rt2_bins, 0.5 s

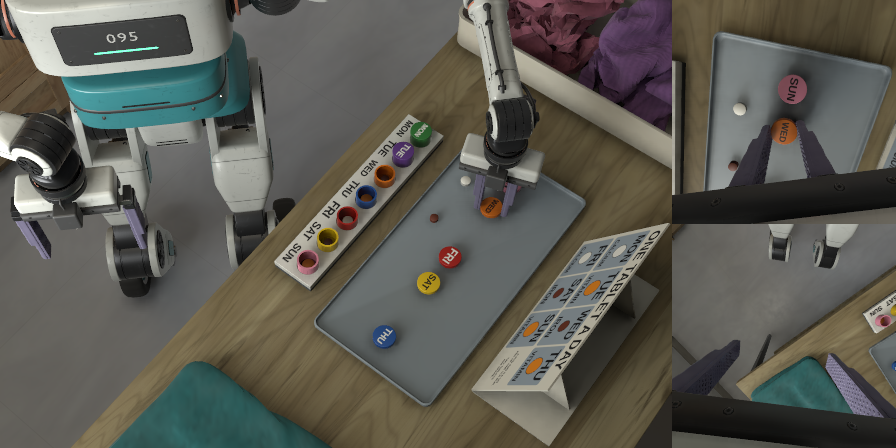R 465 -57 282, 0 0 -100, 0 100 0, 128. L 328 578 25, 0 0 -100, 43 90 0, 37. Base. Camera 1179 257 1562, -48 3 -88, 11 99 -3

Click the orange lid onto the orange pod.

0 128 128 128 128 128 128 0 122 114 149 128 128 128 201 128 128 128
